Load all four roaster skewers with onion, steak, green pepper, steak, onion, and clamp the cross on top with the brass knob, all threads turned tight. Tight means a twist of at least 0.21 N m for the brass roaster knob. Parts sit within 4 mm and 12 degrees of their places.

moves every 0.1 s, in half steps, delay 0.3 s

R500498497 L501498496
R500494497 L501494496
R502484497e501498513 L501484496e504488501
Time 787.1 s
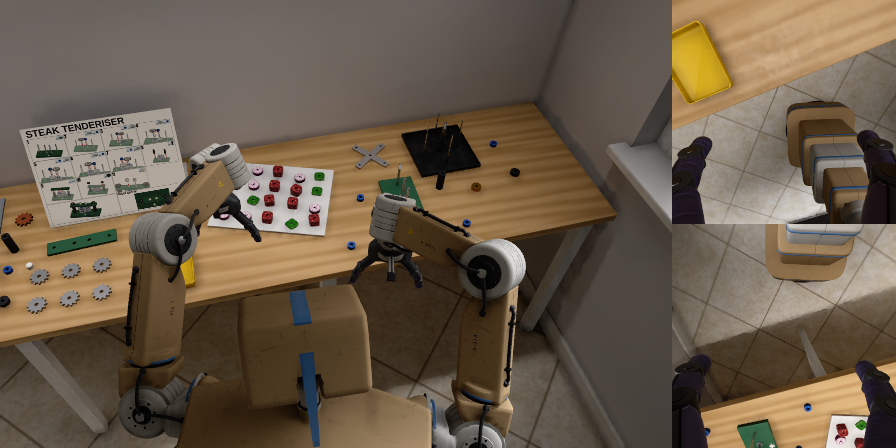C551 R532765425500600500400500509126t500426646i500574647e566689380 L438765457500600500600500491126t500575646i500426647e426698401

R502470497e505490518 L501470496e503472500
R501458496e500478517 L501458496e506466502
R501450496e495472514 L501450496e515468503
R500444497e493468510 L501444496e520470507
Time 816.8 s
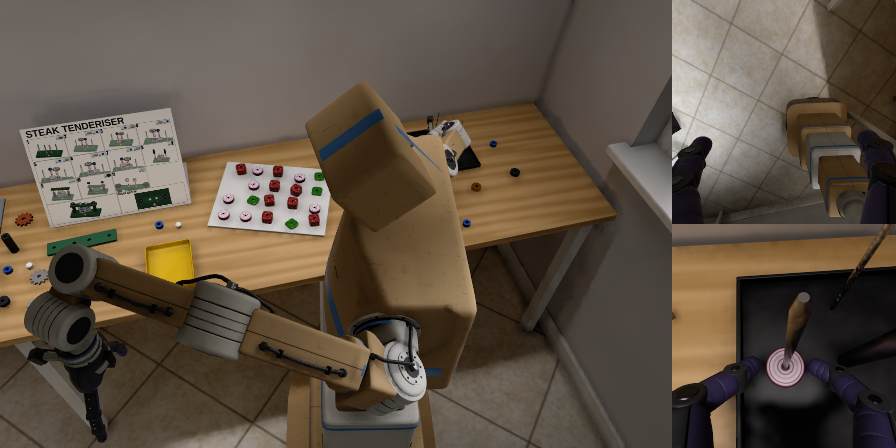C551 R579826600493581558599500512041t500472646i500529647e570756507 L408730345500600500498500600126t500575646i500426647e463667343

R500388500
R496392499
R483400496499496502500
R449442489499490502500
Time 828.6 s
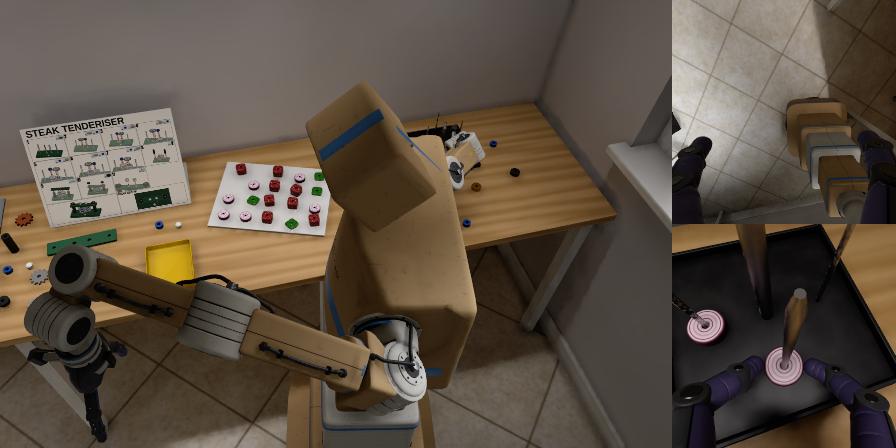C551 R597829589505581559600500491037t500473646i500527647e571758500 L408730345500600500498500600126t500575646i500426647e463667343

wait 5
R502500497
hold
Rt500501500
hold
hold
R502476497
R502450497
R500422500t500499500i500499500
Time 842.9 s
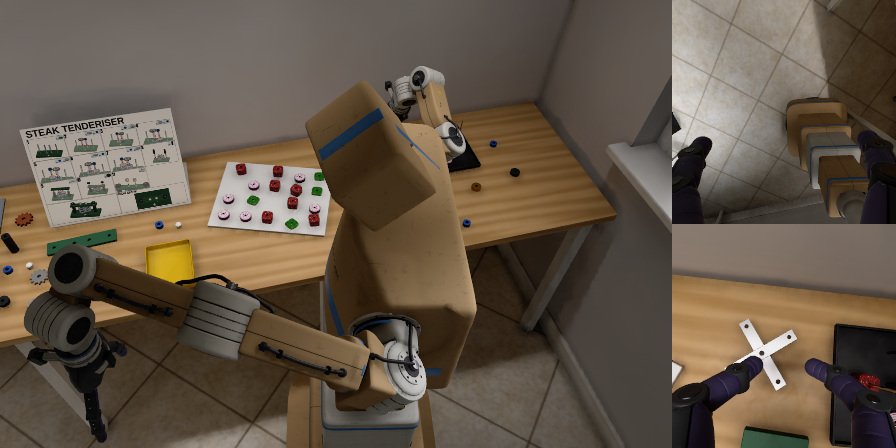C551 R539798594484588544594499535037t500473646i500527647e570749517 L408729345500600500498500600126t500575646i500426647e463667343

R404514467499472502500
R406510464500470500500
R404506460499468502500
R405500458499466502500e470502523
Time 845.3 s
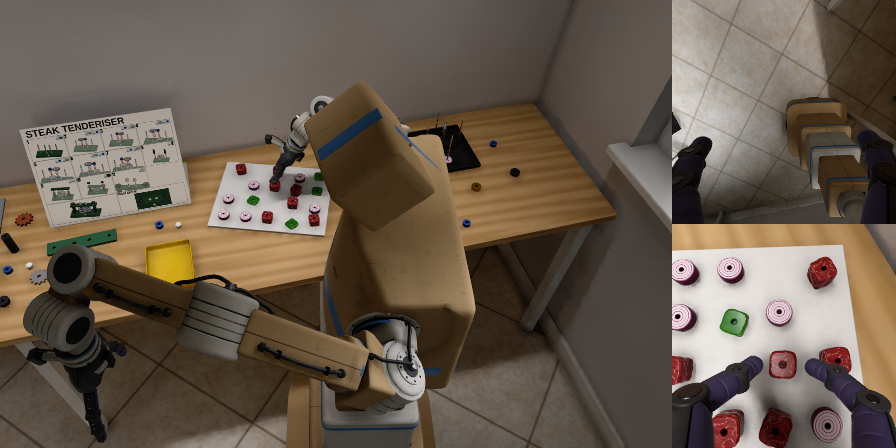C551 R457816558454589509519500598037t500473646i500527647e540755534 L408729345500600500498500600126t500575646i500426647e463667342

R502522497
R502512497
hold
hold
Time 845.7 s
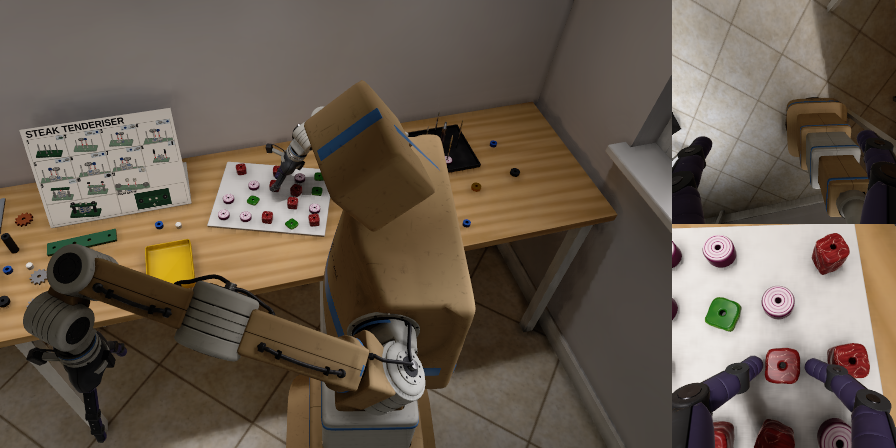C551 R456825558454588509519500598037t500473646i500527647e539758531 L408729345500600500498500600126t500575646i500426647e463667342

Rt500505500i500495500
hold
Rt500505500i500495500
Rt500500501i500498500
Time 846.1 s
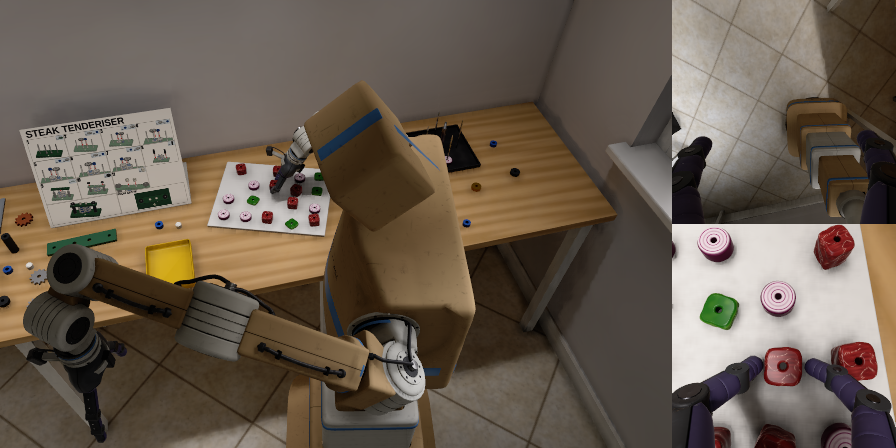C551 R456827558454588509519500598035t500474646i500526647e539759531 L408729345500600500498500600126t500575646i500426647e463667342

Rt500503499i500494498
Rt500507497i500489496
Rt500511496i500485495
hold
hold
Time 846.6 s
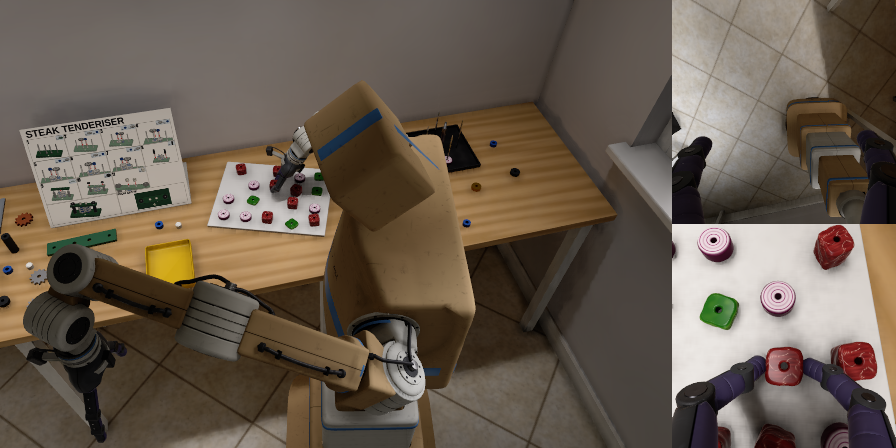C551 R456827558454588509519500598028t500477646i500522646e539759531 L408729345500600500498500600126t500575646i500426647e463667342

R502474497
R507450497
R520432502500504500500
R540424506499510502500
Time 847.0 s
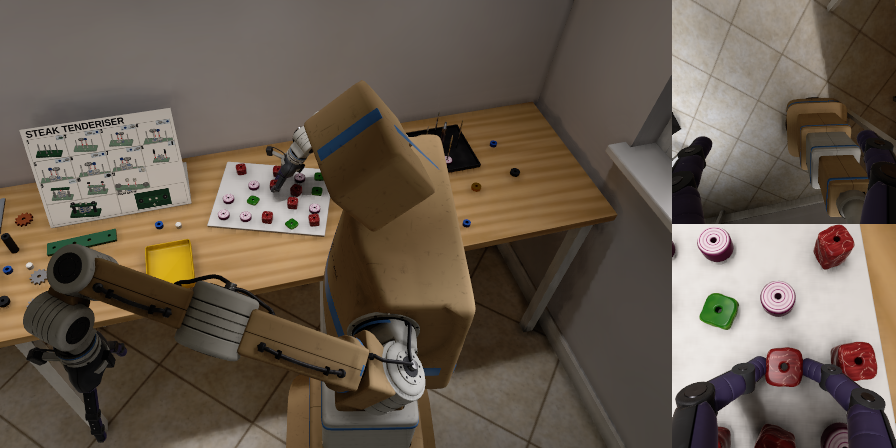C551 R456827558454588509519500598026t500479645i500521646e539758531 L408729345500600500498500600126t500575646i500426647e463667342

R567434513499516502500
R588454517500522500500e566468493
R601466519498524499500e578462486
R601476519500526500500e573470473
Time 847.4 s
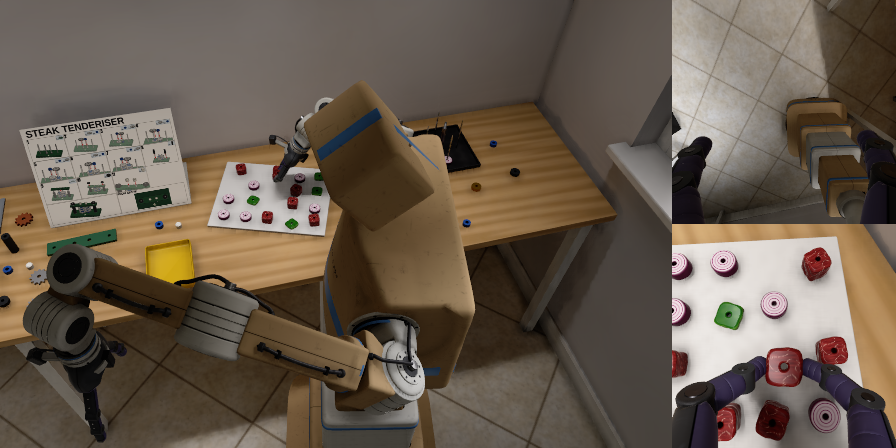C551 R462812559454588511524500597026t500479645i500521646e547754532 L408729345500600500498500600126t500575646i500426647e463667342

R601482519500526500500e565482460
R603486521500526500500
R601490519500526500500e549498447
R606494520501526498500e543500445
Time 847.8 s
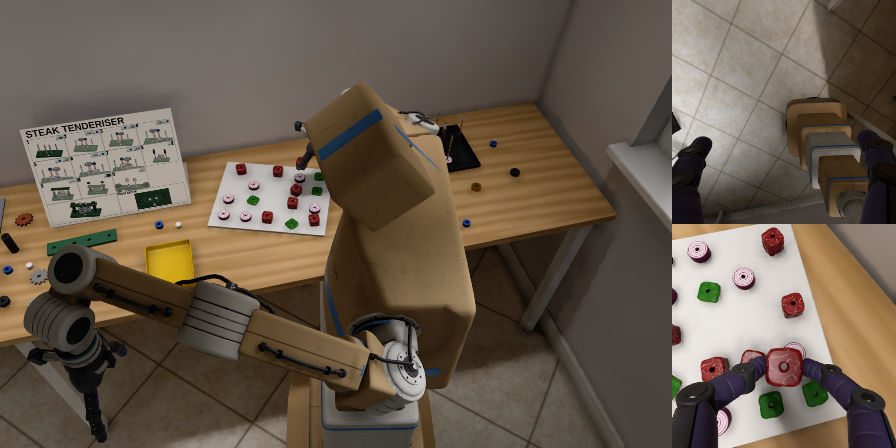C551 R484806564457588519542500591026t500479645i500521646e563748526 L408729345500600500498500600126t500575646i500426647e463667343

R606496520501526498500
R603496521500526500500
R604492522500526500500
R603490521501526498500
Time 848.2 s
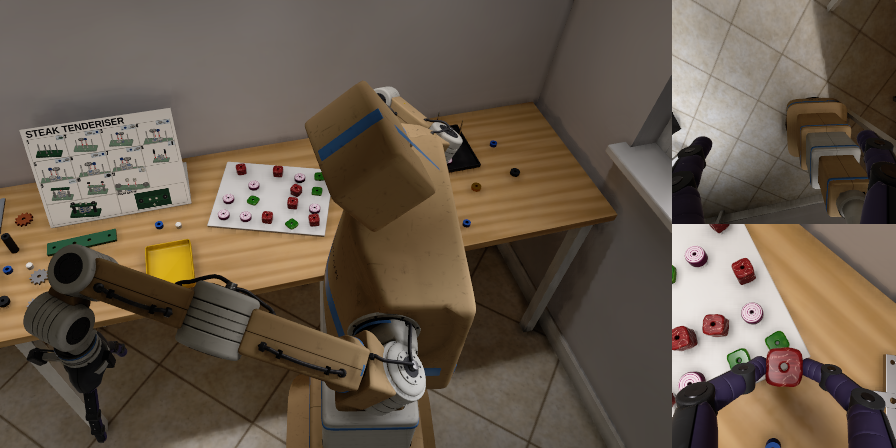C551 R506805569461588527558500581026t500479645i500521646e574747514 L408730345500600500498500600126t500575646i500426647e463667343

R603486521501526498500
R604484519500526500500
R601482519500526500500e516488474
R601478519501526498500e514486480
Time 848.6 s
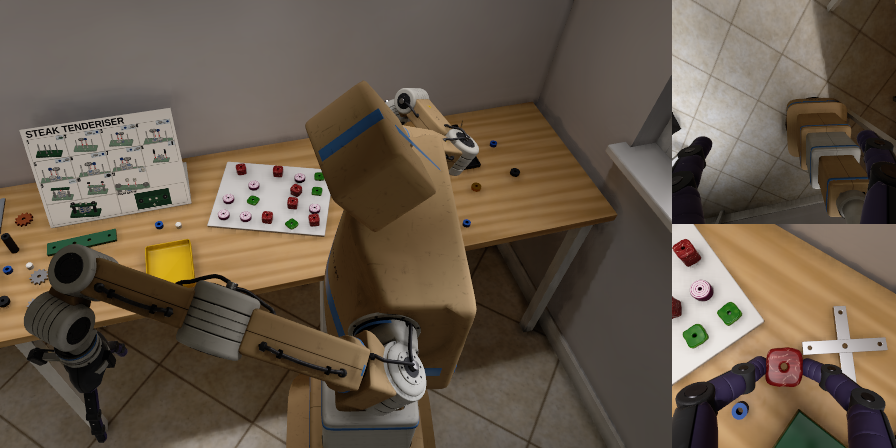C551 R525804573467588533571500570026t500479645i500521646e579744507 L408730345500600500498500600126t500575646i500426647e463667343

R601478519501526498500e512482489
R602478522501526498500e506492495
R603480521500528500500e504492498
R601484519500526500500
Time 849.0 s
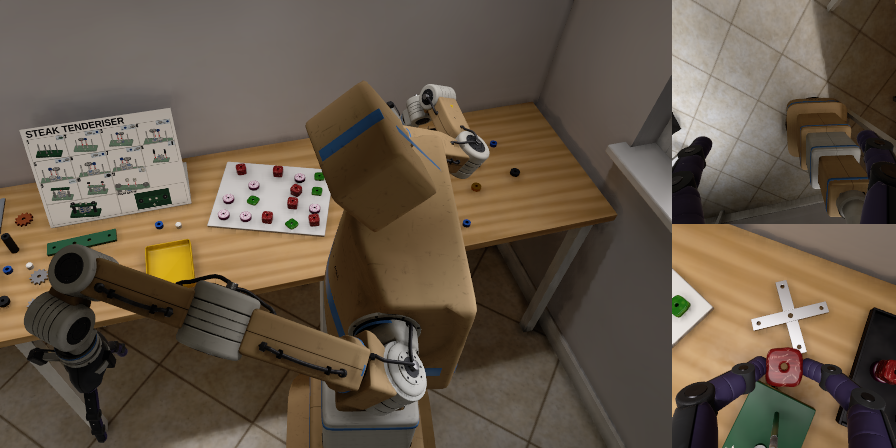C551 R550800579475588540585500553026t500479645i500521646e584739501 L408730345500600500498500600126t500575646i500426647e463667343

R603486521501526498500
R603488521501526498500e502486514
R598490520501526498500e495496521
R589494519501524498500e492496529
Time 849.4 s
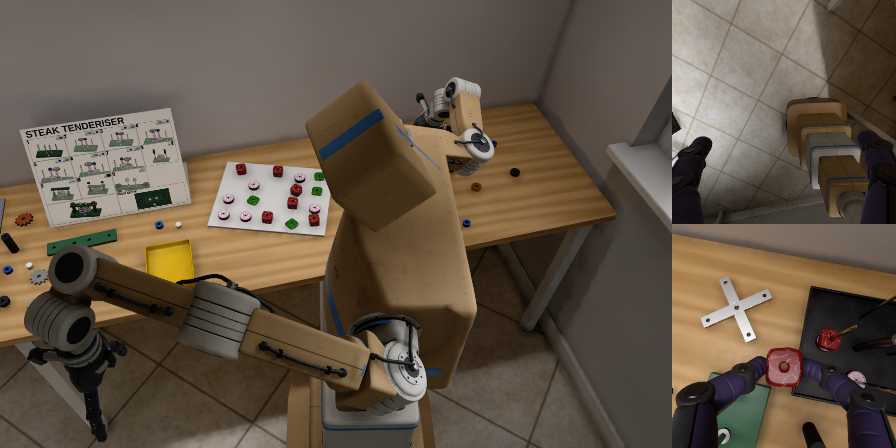C551 R572796584482588544593501536026t500479645i500521646e586735501 L408730345500600500498500600126t500575646i500426647e463667343

R576494517500520497500e491494528
R554496511500514497500e493496524
R528498505501508498500
hold
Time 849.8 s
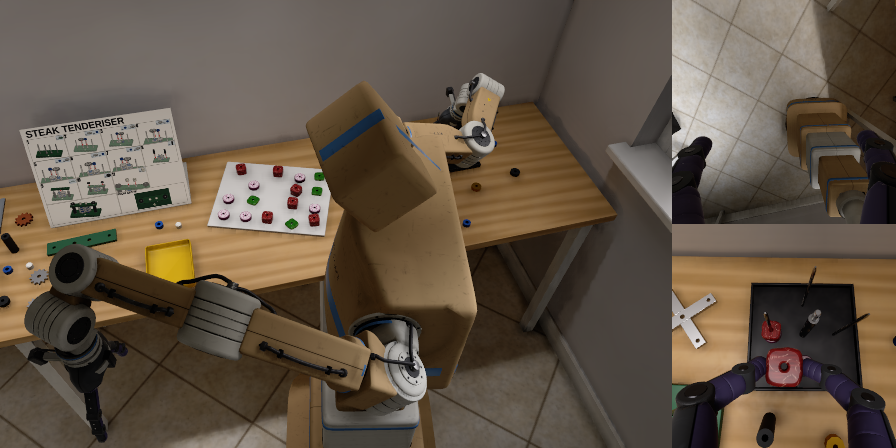C551 R591795588489588546598501520026t500479645i500521646e585734505 L408729345500600500498500600126t500575646i500426647e463667343

hold
hold
hold
R498498499
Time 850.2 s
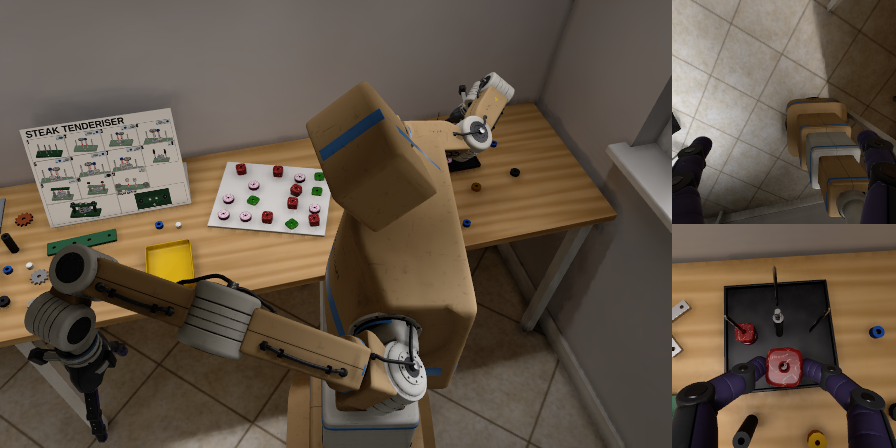C551 R598795590493588547599500514026t500479645i500521646e584733508 L408730345500600500498500600126t500575646i500426647e463667343

R498502499
R500508497
R500512497
R501518498
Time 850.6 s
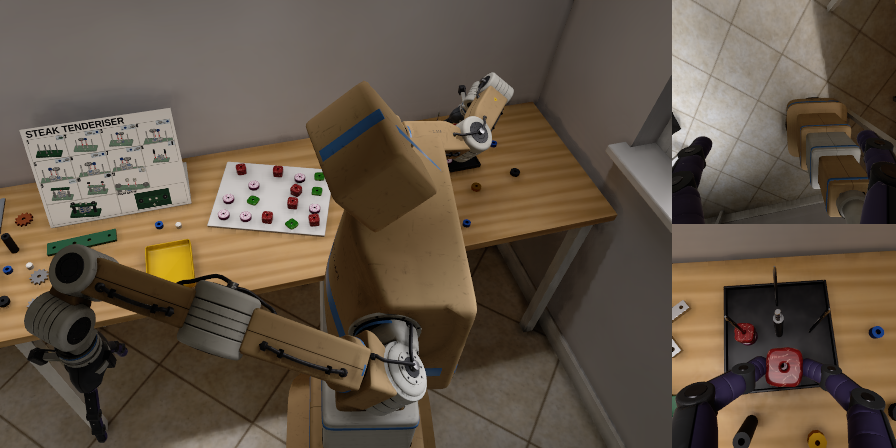C551 R598795590494588547599500514026t500479645i500521646e584733508 L408730345500600500498500600126t500575646i500426647e463667343

R501522498
R501536498
R502550497
R501560498
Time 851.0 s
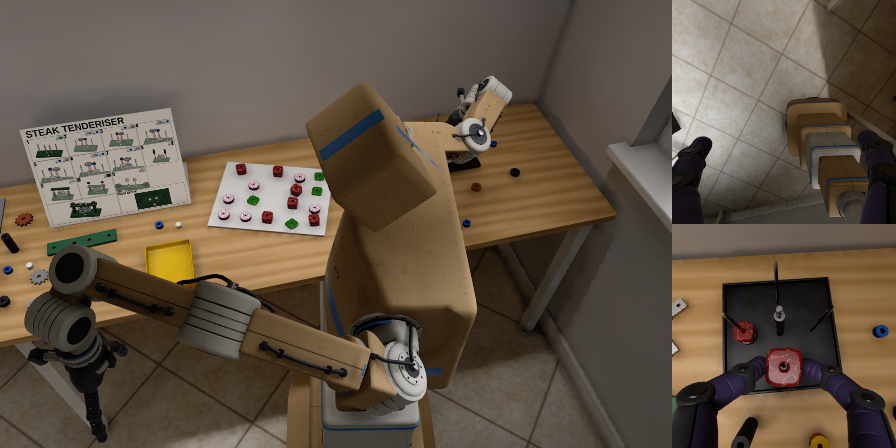C551 R598799590494588547599500514026t500479645i500521646e583736508 L408730345500600500498500600126t500575646i500426647e463667343

R501564498
R501566498
R502558497
R502542497
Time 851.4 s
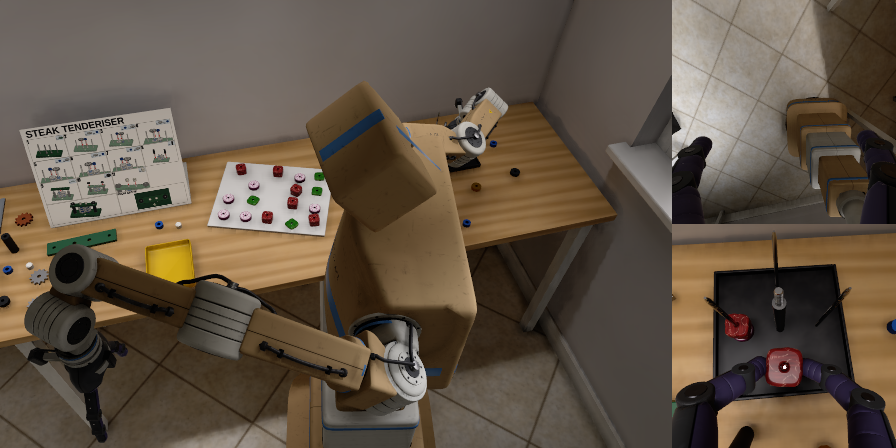C551 R598809590493588547599500514026t500479645i500521646e581739509 L408730345500600500498500600126t500575646i500426647e463667343

R502530497t500507498i500490497
R501512498t500502499i500497499
R501502498t500499500i500501500
Rt500497500i500503500
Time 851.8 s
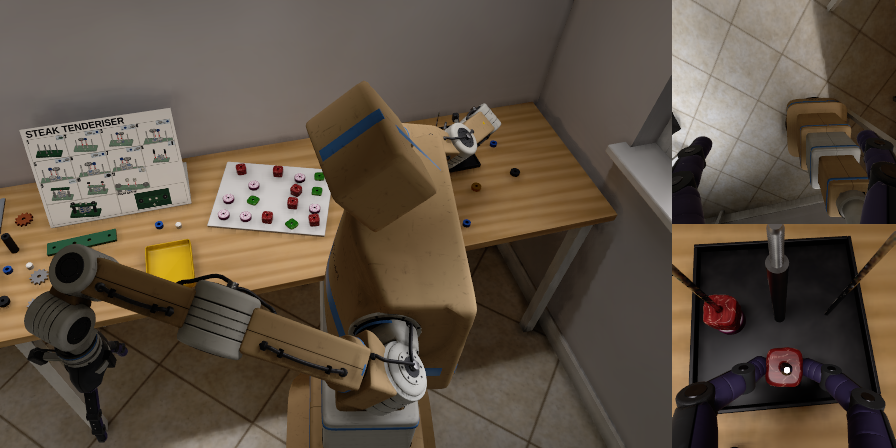C551 R598822590493588547599500514026t500479645i500521646e577743512 L408730345500600500498500600126t500575646i500426647e463667343

Rt500497500i500503500
hold
Rt500498500i500502500
hold
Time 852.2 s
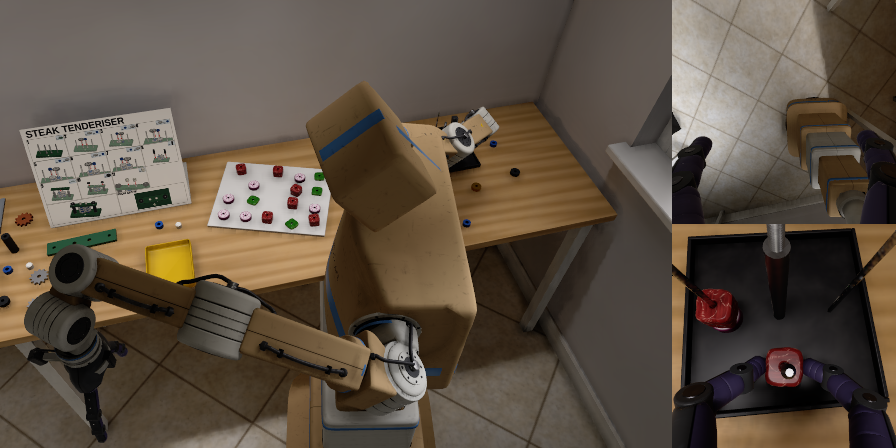C551 R598824590493588547599500514030t500476646i500523646e576743513 L408730345500600500498500600126t500575646i500426647e463667343

Rt500499500
Rt500499500i500501500
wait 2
R501476498
R501450498
R501426498
R501410498
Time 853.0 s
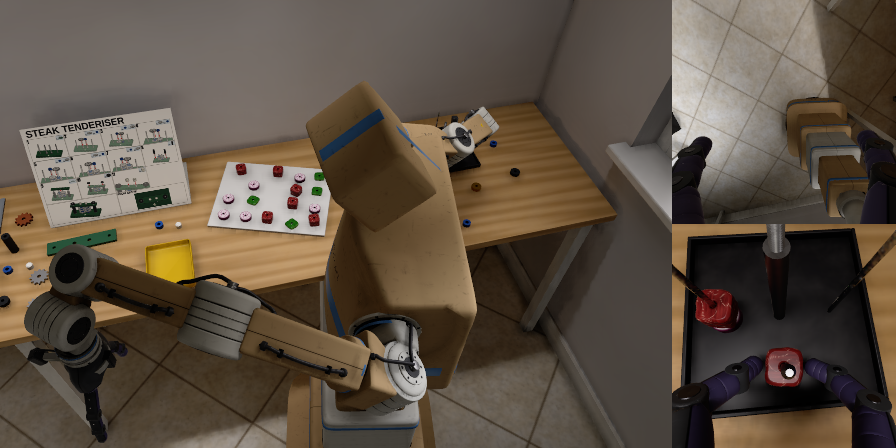C551 R598824590493588547599500514037t500473646i500527646e577743512 L408730345500600500498500600126t500575646i500426647e463667343

R501404498502506501500
R500410497503512502500
R497440498506522502500e503510478
R497466498509530501500e490536476
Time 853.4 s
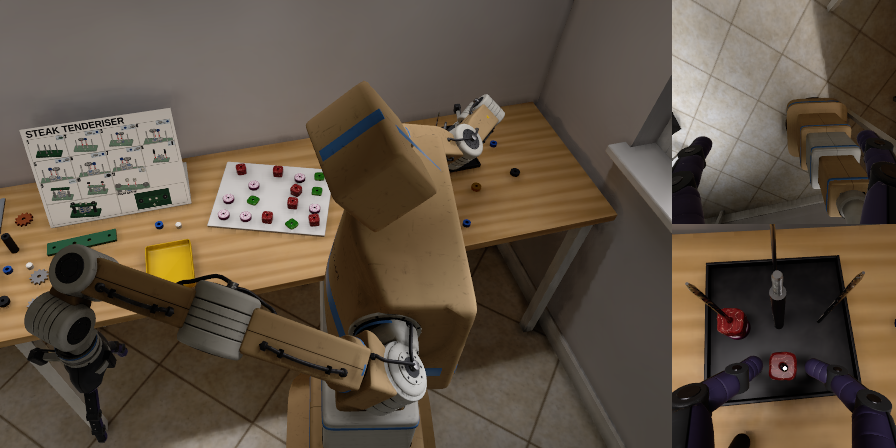C551 R598807590494588547599499513037t500473646i500527646e582738507 L408730345500600500498500600126t500575646i500426647e463667343

R500484497512534501500e486544475
R500492497510532500500e484540477
R500498497507526500500e483534486
R498498499506518499500
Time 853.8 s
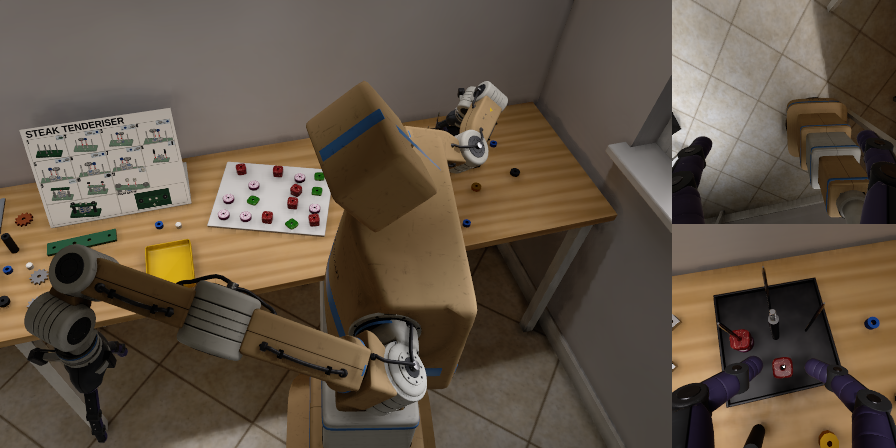C551 R597796590501586551600500498037t500473646i500527646e582741503 L408730345500600500498500600126t500575646i500426647e463667343

R501498498503510500500
hold
R501498498
hold
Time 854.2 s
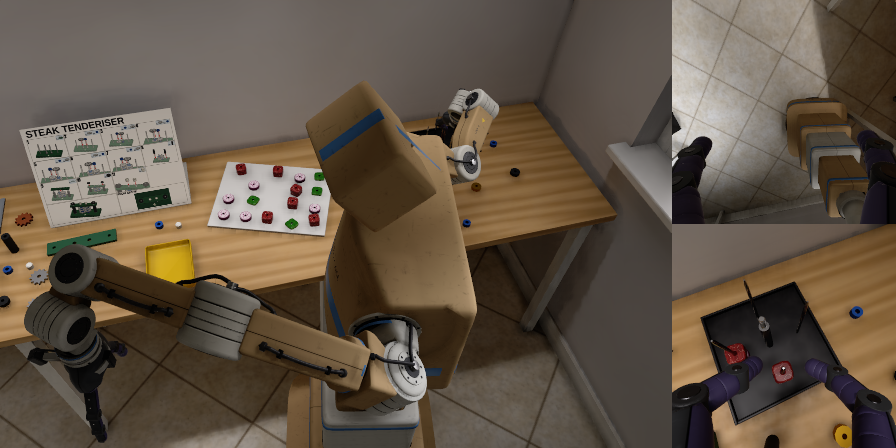C551 R597795590513583555597500477037t500473646i500527646e579749500 L408730345500600500498500600126t500575646i500426647e463667343

Ri500501500
Rt500493502i500507502
Rt500479504i500522504
Rt500465503i500537502
Rt500462498i500538498
Rt500476496i500526496
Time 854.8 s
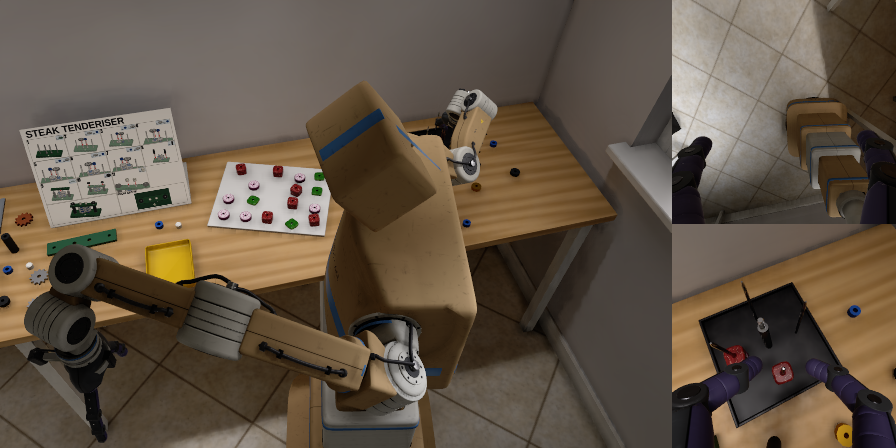C551 R597796590513583555597500476046t500468647i500531648e579749500 L408730345500600500498500600126t500575646i500426647e463667343

Rt500488497
hold
hold
R483500493500492500500t500506500i500495500
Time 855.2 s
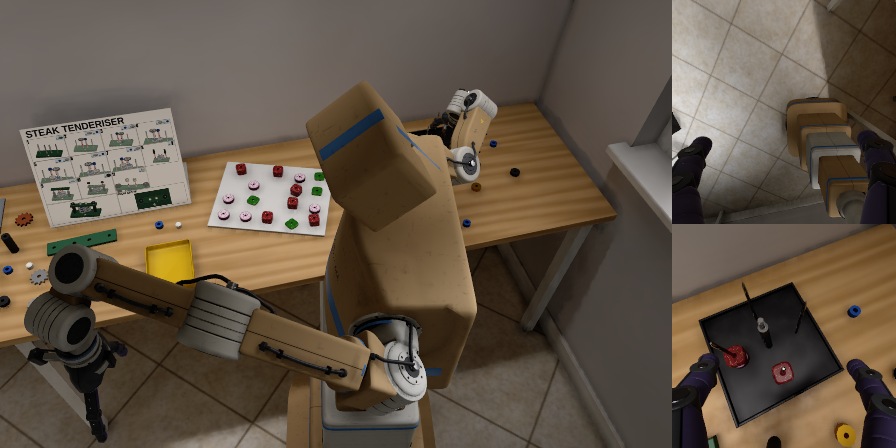C551 R597795590513583555597500476124t500429647i500570648e579749500 L408730345500600500498500600126t500575646i500426647e463667343

R463502486500482500500t500512500i500488500
R443504480497474500500t500511500i500489500
R430506475497468500500t500509499i500490499
R422510472497464500500t500506499i500490499
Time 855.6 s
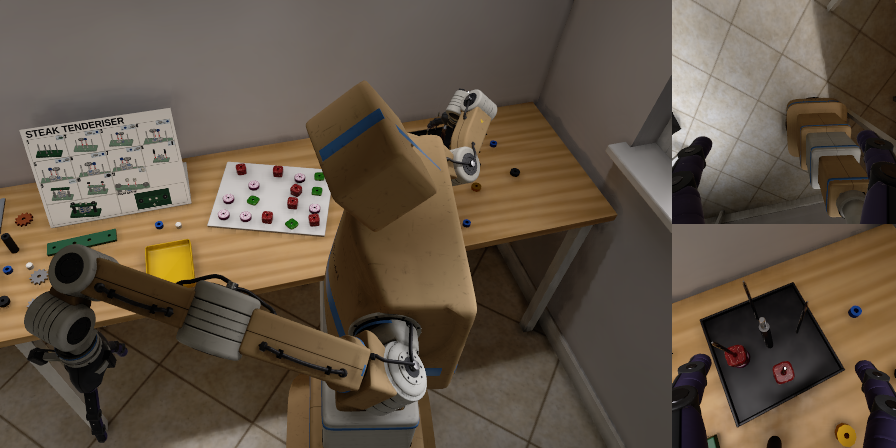C551 R595796589511583555598500481124t500429647i500570647e578750498 L408730345500600500498500600126t500575646i500426647e463667343

R419512473497462500500t500505500i500489500e498508482
R417514472498462503500t500506500i500488500e508496481
R417516472498460503500t500507500i500487496e509494484
R416520470497460500500t500508500i500488492e501500491
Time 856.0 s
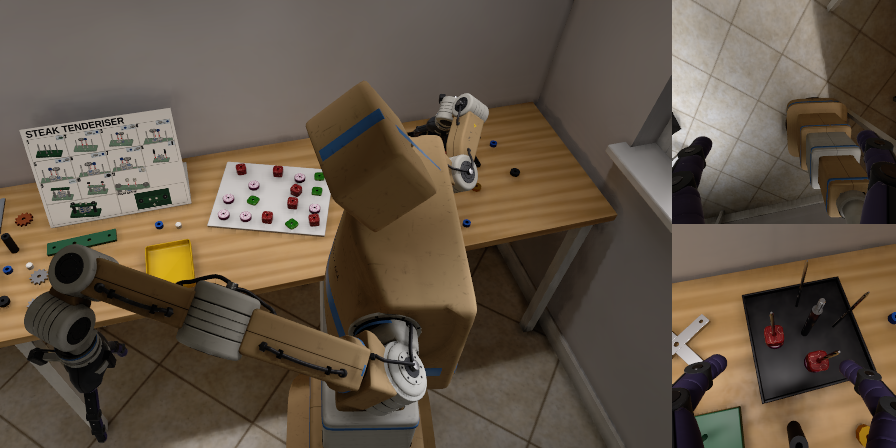C551 R578798584498584555600499505097t500442646i500555646e577753494 L408730345500600500498500600126t500575646i500426647e463667343

R415520472497460500500t500508500i500486485e503496495
R413522471496460502500t500508498i500489488e500498500
R416520470497460500500t500508494i500491492
R417516472497462500500t500508491i500497498e498502510
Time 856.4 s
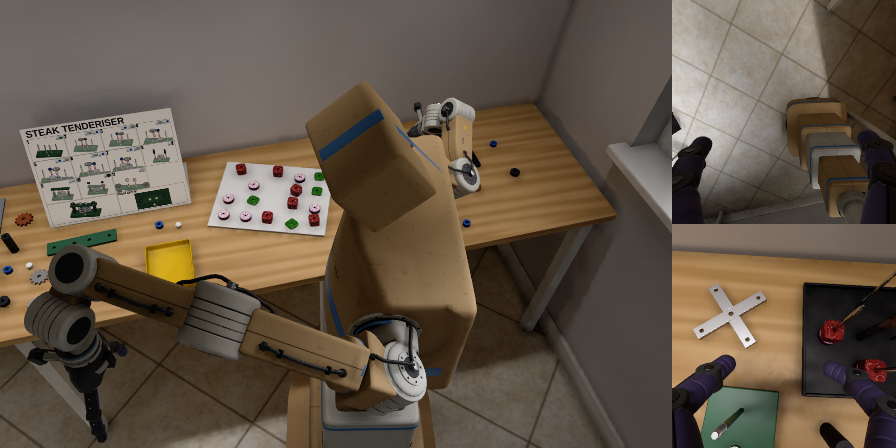C551 R559802578483585551594499533071t500450646i500538641e578752491 L408730345500600500498500600126t500575646i500426647e463667343

R417512472497462500500t500511488i500498500e502494518
R417508472497460500500t500511490e497496525
R417504472497460500500t500508495i500499500
R415502472498460499500t500498504i500495498e494496537
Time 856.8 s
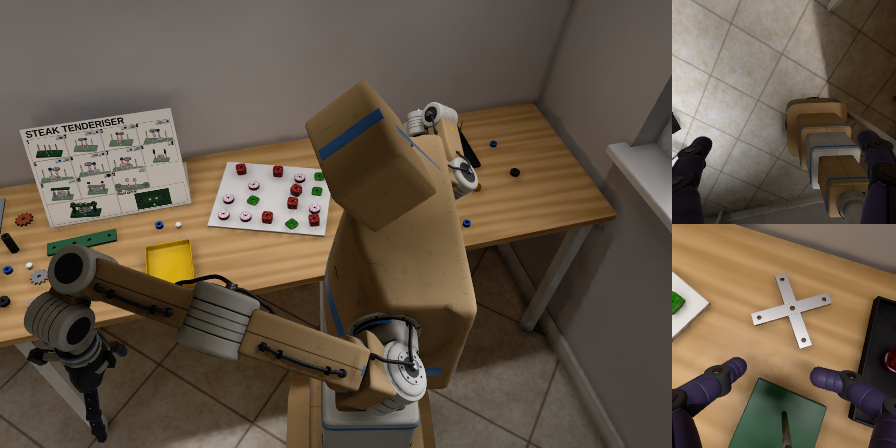C551 R542807572472586543583499556051t500460640i500528631e577753492 L408730345500600500498500600126t500575646i500426647e463667343

R416502473498462499500t500494504i500499500e496488544
R417504472498462499500t500500497
R417504472498462499500t500504495
R417506472498462499500i500501500e475496556
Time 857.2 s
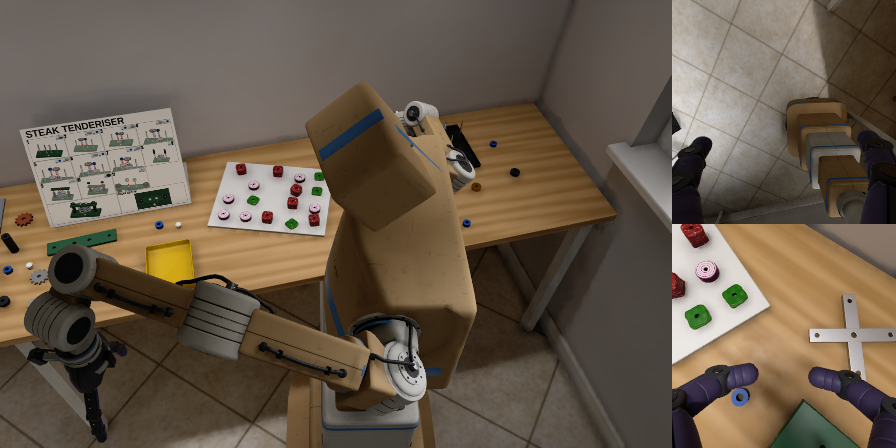C551 R521809566461587530560499580041t500468635i500526630e576752501 L408730345500600500498500600126t500575646i500426647e463667343

R416510470498460499500t500502499e475490560
R423524473498464499500t500502500
R430536475498468499500
R451542483500478500500t500501500
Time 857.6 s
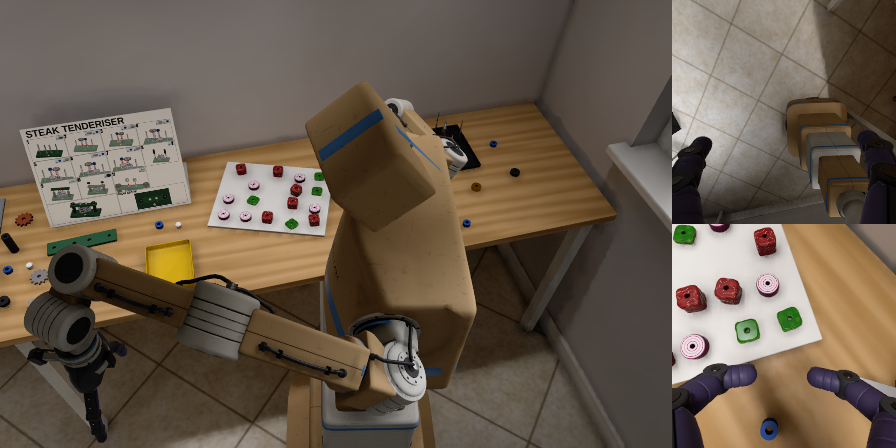C551 R502811559455588517535500594039t500470630i500527631e571751513 L408730345500600500498500600126t500575646i500426647e463667343

R478542490500488500500
R496524495
R502506497
R501498498500500500500
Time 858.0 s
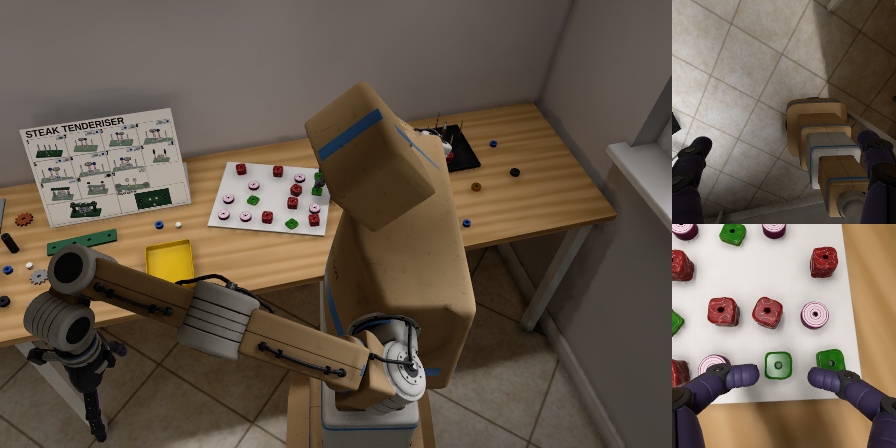C551 R489820555454588507515500599038t500472630i500527631e563755517 L408730345500600500498500600126t500575646i500426647e463667343

hold
hold
hold
hold
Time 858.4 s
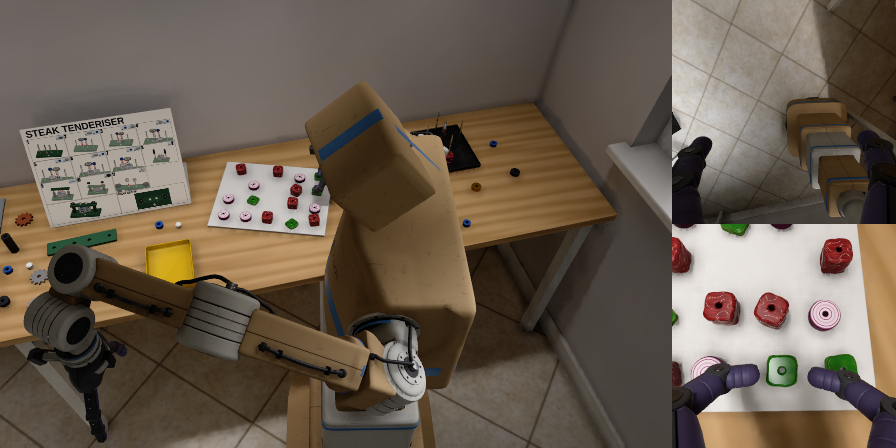C551 R489822555454588506514500599038t500472630i500527631e563756517 L408729345500600500498500600126t500575646i500426647e463667343

R503496500
hold
R503496500
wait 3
R501510496
R497524493500498500500
R499534494
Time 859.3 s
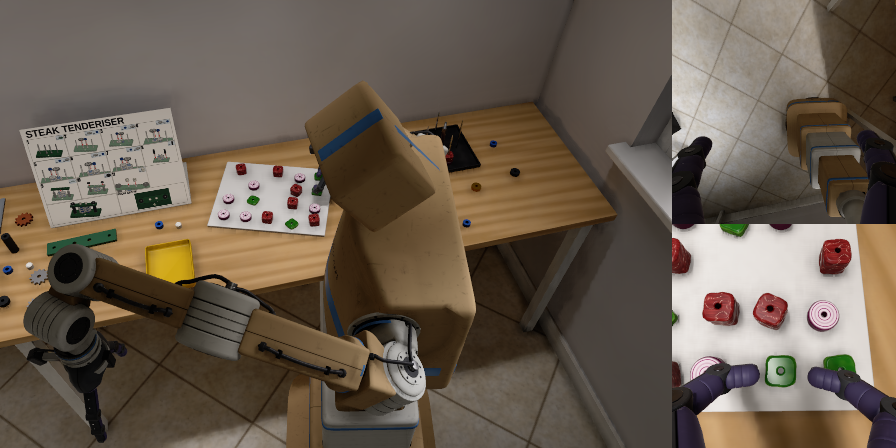C551 R489822555454588506514500599038t500472630i500527631e563756518 L408729345500600500498500600126t500575646i500426647e463667343

R500536497
R501532498
R502520497
R502508497502500501500
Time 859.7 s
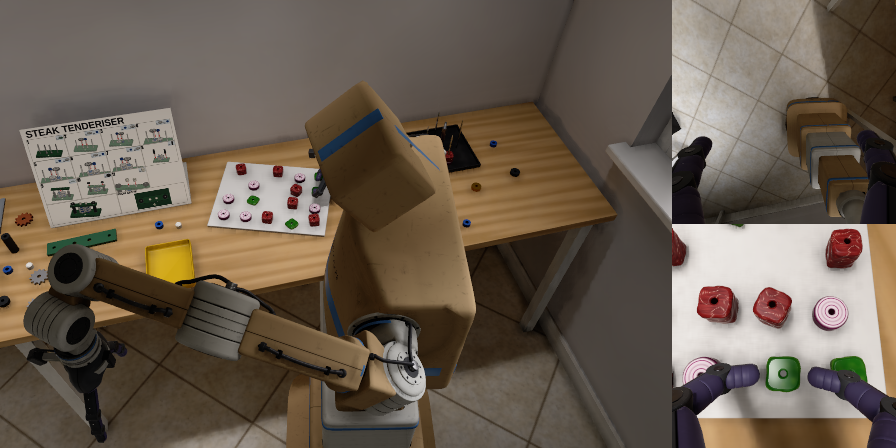C551 R488827554454589506513501599038t500472630i500527631e561758516 L408729345500600500498500600126t500575646i500426647e463667343

hold
hold
Rt500505500i500495500
hold
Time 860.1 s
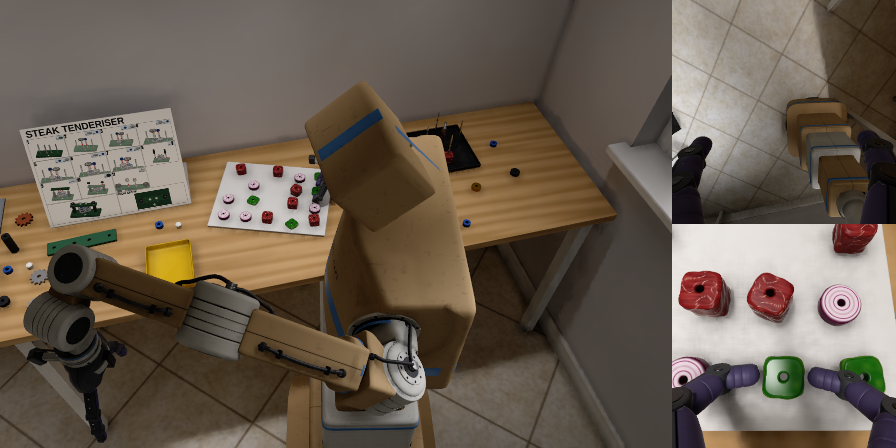C551 R488832554453588506513500599038t500472630i500527630e560760515 L408729345500600500498500600126t500575646i500426647e463667343

hold
Rt500498500i500499500
Rt500500499i500496499
Rt500503498i500492497
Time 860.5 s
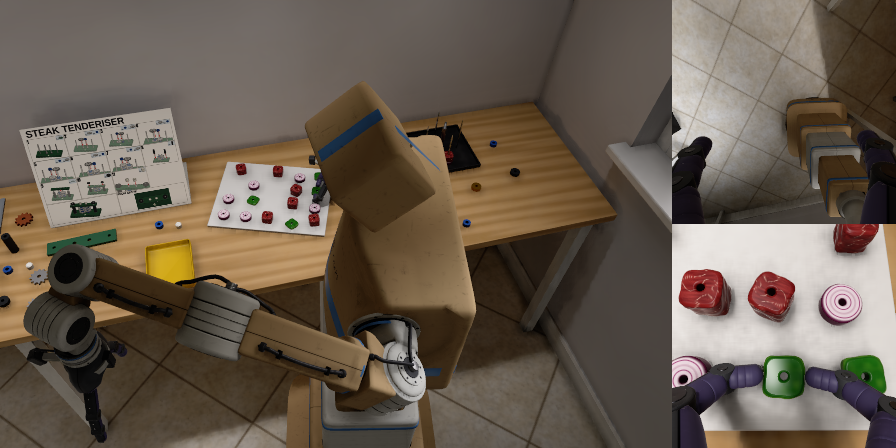C551 R488832554453588506513500599031t500476630i500524630e560760515 L408730345500600500498500600126t500575646i500426647e463667343

Rt500505498i500492497
Rt500505499i500493498
Rt500503500i500496500
Ri500497500
Ri500496499
R501494498t500504499i500495498
R501476498i500494498
R503452502
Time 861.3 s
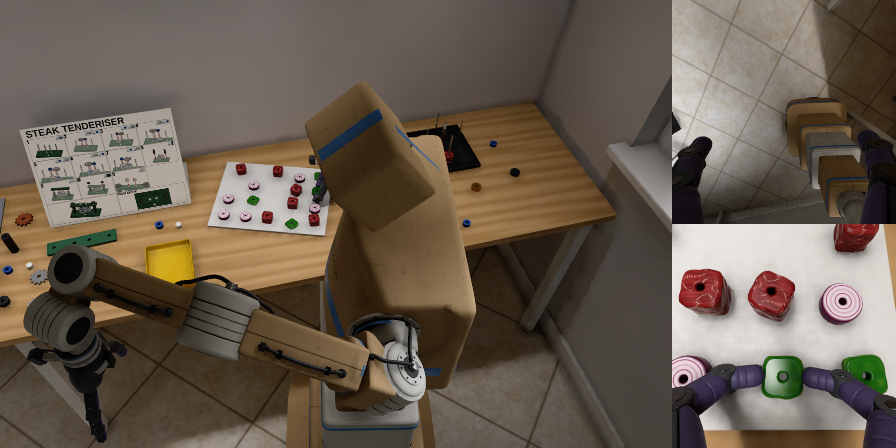C551 R488832554453588506513500599029t500476630i500522630e560760515 L408729345500600500498500600126t500575646i500426647e463667343

R513430506500504500500t500502499i500497499
R526422511500510500500t500503499i500496499
R550432523499520502500i500494498
R572450533499528502500t500504498i500493497
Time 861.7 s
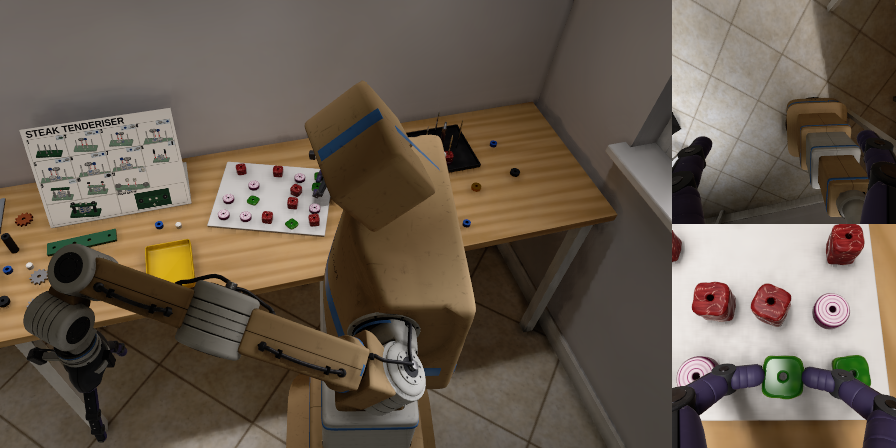C551 R489823555454588507514500599029t500476630i500522630e563756517 L408729345500600500498500600126t500575646i500426647e463667343

R583462541500534500500t500505498i500492497
R587470543500536500500
R588478545500536500500i500493497
R590484543500536500500i500492497
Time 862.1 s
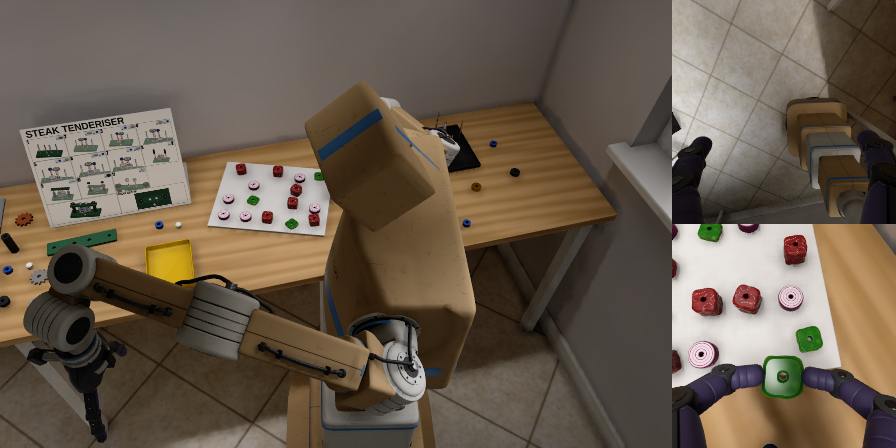C551 R500813561455588514530500595029t500476630i500522630e569751515 L408729345500600500498500600126t500575646i500426647e463667343

R590488543500538500500i500493497
R590490543501538498500t500503499i500496498
R586488541501536498500t500502499i500496499
R588482545503536500500i500497499e506496492
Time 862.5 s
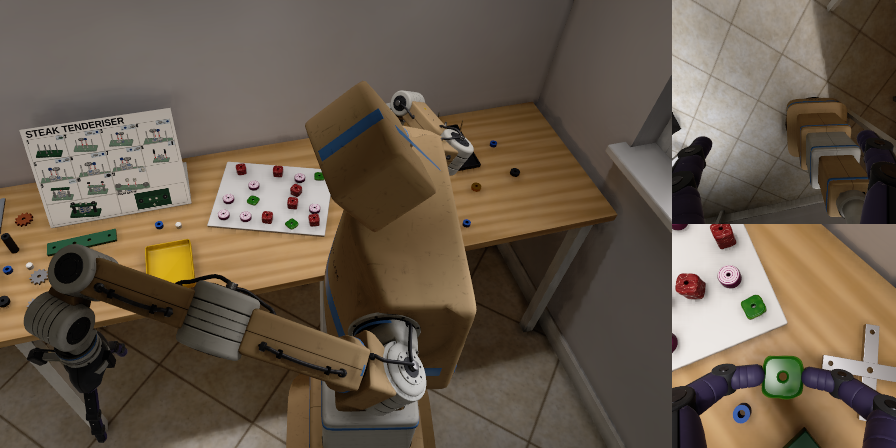C551 R522808572461588526558501582029t500476630i500522630e577745509 L408730345500600500498500600126t500575646i500426647e463667343

R587478543501536498500i500496499e501500498
R588474542501536498500i500496498e505490503
R586474541500536500500t500503499i500495498
R587476543501536498500t500504498i500494497e501488513
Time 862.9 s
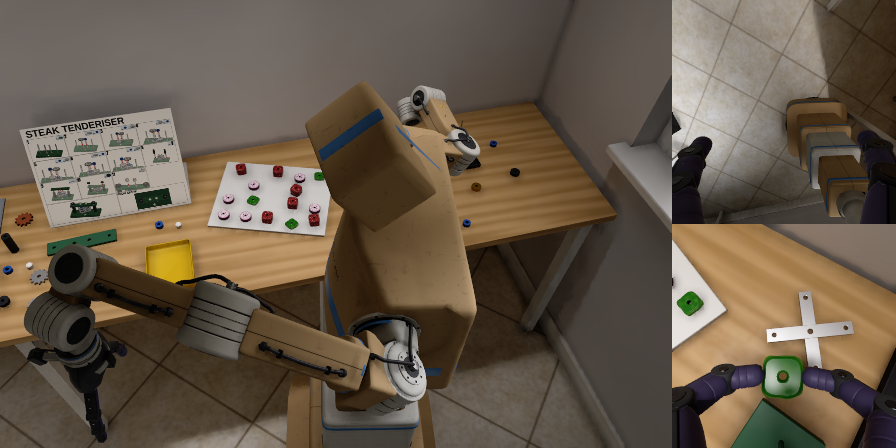C551 R541805582470588536577501563030t500476630i500522630e579744507 L408730345500600500498500600126t500575646i500426647e463667343

R587482543501536498500t500503499i500495498e493496517
R587488543501536498500t500504499i500494498e490498522
R583492541501536498500t500505498i500493497e487500525
R577494537501534498500i500492497e483502527
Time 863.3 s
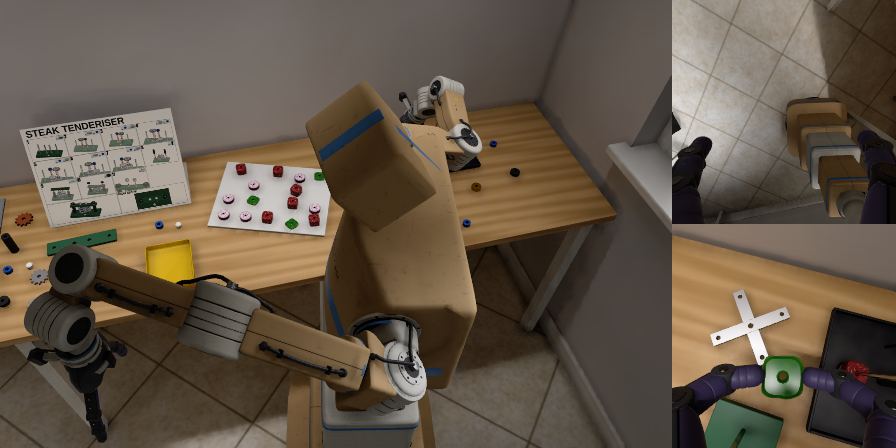C551 R560801592480588543591501541029t500476630i500522630e579741510 L408730345500600500498500600126t500575646i500426647e463667343

R563494529501526498500t500506498e483502527
R545496519501518498500e487502522
R525498510501510498500t500506498i500491497e491504513
Rt500505498i500492497
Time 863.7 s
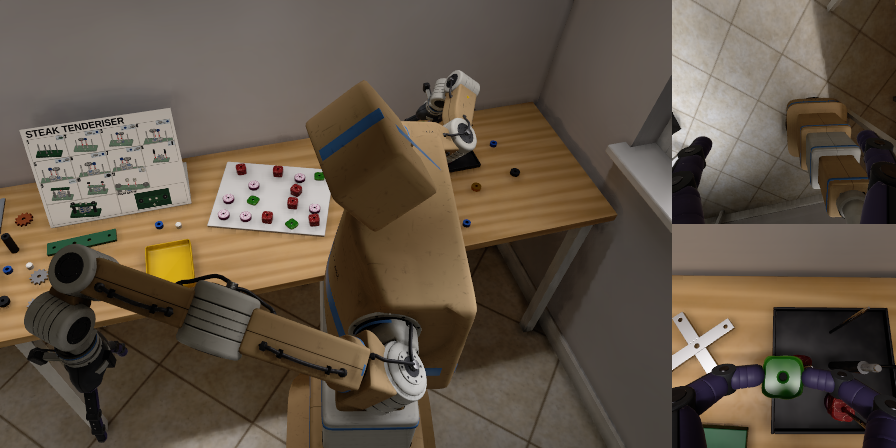C551 R576800601491588546598501518028t500476630i500522630e576740516 L408730345500600500498500600126t500575646i500426647e463667343

Rt500503499i500495499
Ri500496499
hold
Rt500503499
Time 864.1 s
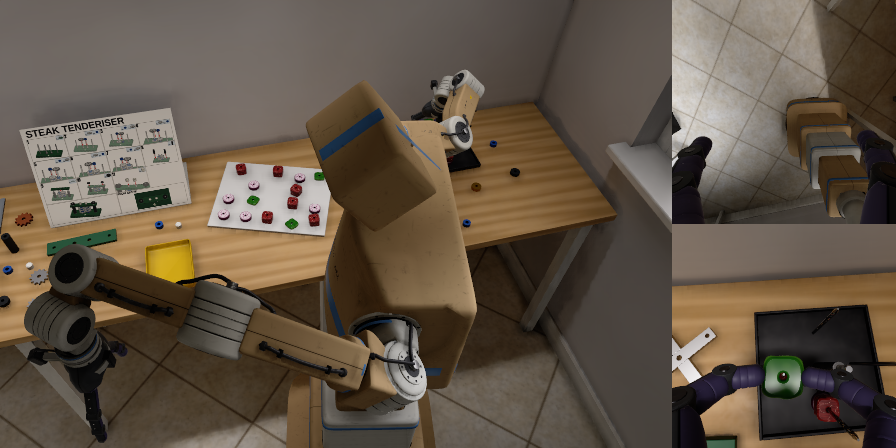C551 R579800602493588547599501514028t500477630i500522630e575741517 L408730345500600500498500600126t500575646i500426647e463667343

hold
R501498498
hold
R502498497
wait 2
R501498498
R503502500
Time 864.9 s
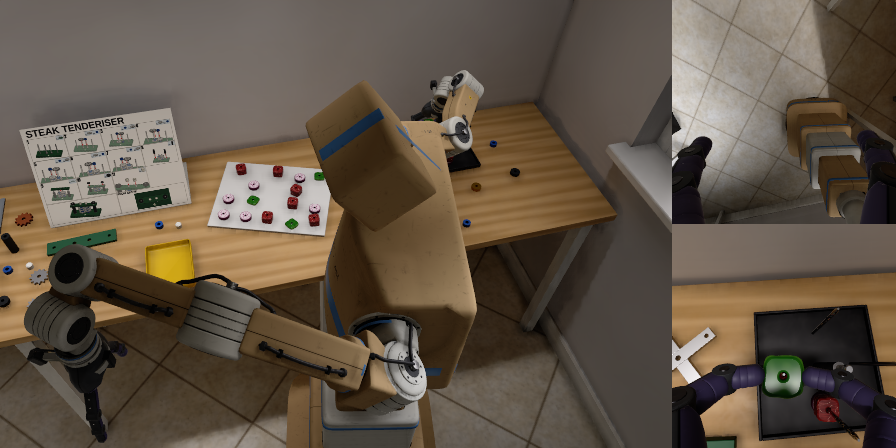C551 R579800602493588547599500514029t500476630i500522631e575741517 L408730345500600500498500600126t500575646i500426647e463667343

R503508500
R501514498
R502518497
R502524497
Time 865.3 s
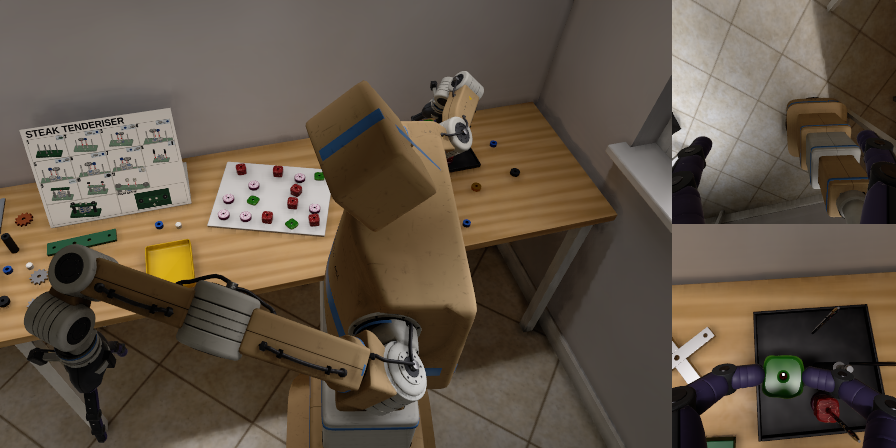C551 R579801602493588547599500514029t500476630i500522631e575741517 L408730345500600500498500600126t500575646i500426647e463667343

R501538498e482526502
R501554498
R501562498i500495498
R502562497t500504498i500494497
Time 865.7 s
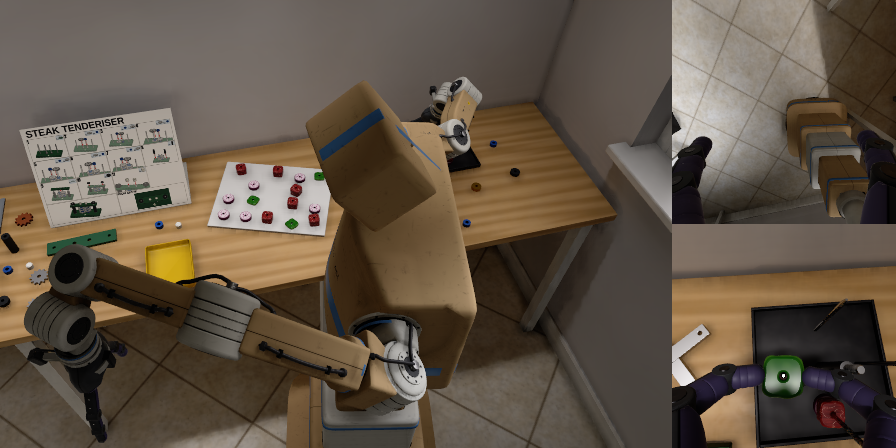C551 R579808602493588547599500514029t500476630i500522631e573745517 L408730345500600500498500600126t500575646i500426647e463667343

R502546497i500493497
R504528498i500494498
R501514498t500501500i500498500
Rt500499500i500501500
